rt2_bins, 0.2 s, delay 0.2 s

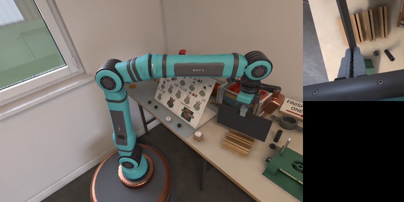R 520 -400 219, -1 0 -100, 96 28 0, 4. Base. Camera -32 -697 754, 33 73 -60, 85 -51 -15

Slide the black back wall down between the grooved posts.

0 160 143 151 128 129 122 246 128 128 128
